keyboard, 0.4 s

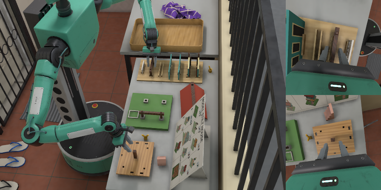R -190 1458 992, 37 93 -5, -14 1 -99, 38. L -71 1540 1676, -6 95 -32, -99 -1 15, 34. Base. Camera 1595, -6 74 67, 100 8 0

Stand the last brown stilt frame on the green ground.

L> f1 x34
